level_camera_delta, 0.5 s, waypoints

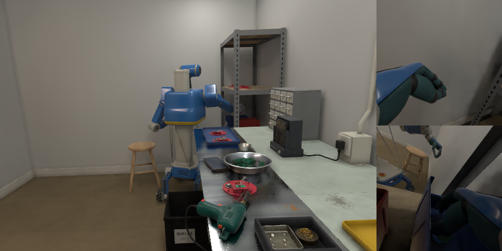R 484 525 2684, -9 98 -19, -89 0 45, 39, tips 15 20 124, 24 74 125, 6 74 125. L 18 506 2694, 76 64 11, 5 11 -99, 0, tips 15 -41 124, 21 -51 125, 4 -49 125. Base. Camera 582, -1 20 98, 100 4 0

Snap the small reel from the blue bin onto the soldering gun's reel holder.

R496536490501500500501t500500500i500500500m500500500 L500500500t501497499i500503499m500500499 B500500500
